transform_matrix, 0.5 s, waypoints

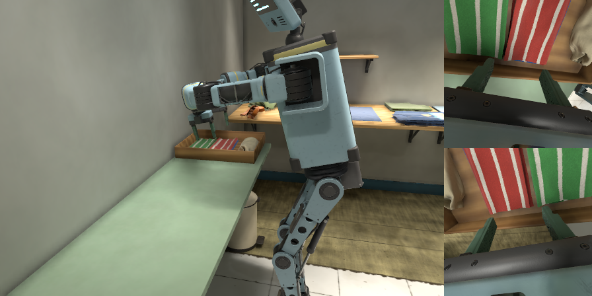R 468 -331 104, -20 6 -98, 98 -1 -20, 77. L 467 -86 108, -20 -5 -98, -98 1 20, 77. Base. Camera -32 1307 548, 27 -91 -32, -96 -28 -3
right matrix: 0.023 0.979 -0.201 0.468 0.998 -0.010 0.062 -0.331 0.059 -0.202 -0.978 0.104; gripper: 0.077
left matrix: 0.004 -0.980 -0.197 0.467 -0.999 0.007 -0.052 -0.086 0.053 0.197 -0.979 0.108; gripper: 0.077
base: 0.000 0.000 0.000

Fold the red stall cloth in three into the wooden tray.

right matrix: 0.008 0.995 -0.096 0.440 0.999 -0.005 0.036 -0.358 0.035 -0.096 -0.995 0.165; gripper: 0.110
left matrix: -0.001 -0.996 -0.093 0.442 -0.998 0.006 -0.055 -0.043 0.056 0.092 -0.994 0.168; gripper: 0.110
